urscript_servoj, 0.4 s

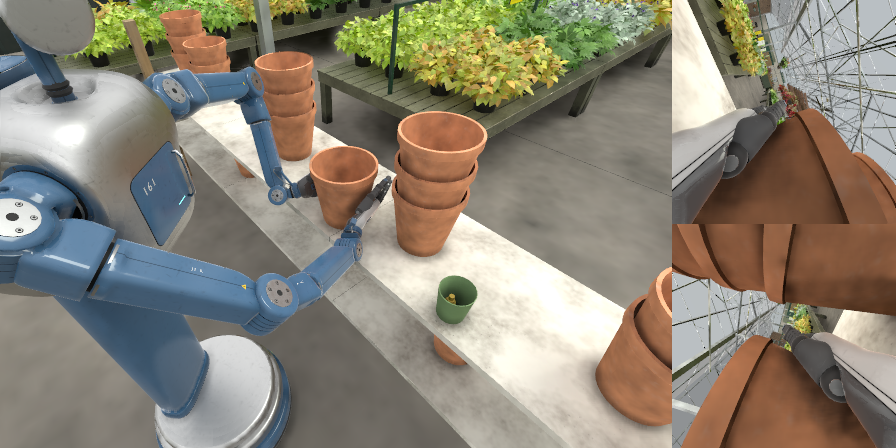R joints 49 -9 -96 51 -142 -37 -56, 580 478 1095, -45 82 36, 85 51 -10, 40, tips 79 147 105, 38 200 143, 6 218 145, -25 206 138, -55 171 125. L joints 32 76 -101 109 107 92 71, 536 516 1094, 85 -39 35, -45 -89 10, 43, tips 80 -147 105, 38 -204 137, 6 -218 145, -25 -205 138, -57 -175 121. Torso joints 590. Camera 640 -580 1863, -9 73 -68, 99 10 -3
servoj([0.8572, -0.1649, -1.6735, 0.8952, -2.4821, -0.6510, -0.9767]) # right
rq_move(180) # right
set_thumb([0.079, 0.147, 0.105]) # right
set_index([0.038, 0.200, 0.143]) # right
set_middle([0.006, 0.218, 0.145]) # right
set_ring([-0.025, 0.206, 0.138]) # right
set_little([-0.055, 0.171, 0.125]) # right
servoj([0.5585, 1.3289, -1.7561, 1.9106, 1.8684, 1.5979, 1.2306]) # left
rq_move(175) # left
set_thumb([0.080, -0.147, 0.105]) # left
set_index([0.038, -0.204, 0.137]) # left
set_middle([0.006, -0.218, 0.145]) # left
set_ring([-0.025, -0.205, 0.138]) # left
set_little([-0.057, -0.175, 0.121]) # left
set_torso([0.590])

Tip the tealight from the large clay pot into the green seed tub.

servoj([0.8354, -0.1840, -1.6649, 0.9038, -2.4766, -0.6290, -1.0108]) # right
set_thumb([0.078, 0.148, 0.105]) # right
set_index([0.038, 0.203, 0.137]) # right
set_little([-0.057, 0.175, 0.119]) # right
servoj([0.5724, 1.2984, -1.7366, 1.9130, 1.8865, 1.5797, 1.1904]) # left
rq_move(176) # left
set_thumb([0.079, -0.147, 0.105]) # left
set_ring([-0.025, -0.206, 0.138]) # left
set_little([-0.057, -0.172, 0.124]) # left
